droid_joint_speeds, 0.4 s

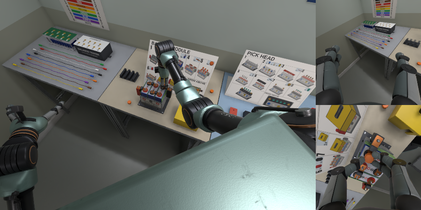R joints 34 3 69 2 -103 -167, 590 -259 163, 0 -1 -100, -97 24 0, 15, tips 0 -17 145, 12 16 146, -12 15 146. L joints -13 17 136 0 -55 92, 530 283 348, 93 4 -37, -5 -97 -25, 126, tips 0 75 145, 12 -74 147, -12 -74 147. Torso joints 935. Base. Camera 116 -26 801, 47 -20 -86, -39 -92 0

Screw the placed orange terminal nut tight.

[0.00, 0.01, 0.00, 0.03, 0.00, 1.79, 1.00, 0.000, -0.003, 0.003, 0.000, 0.001, 0.002, 0.000, 0.000, 0.002, 0.00, 0.00, 0.00, 0.00, 0.00, 0.00, 0.00, 0.000, 0.000, 0.000, 0.000, 0.000, 0.000, 0.000, 0.000, 0.000, 0.000, 0.000, 0.000, 0.000]
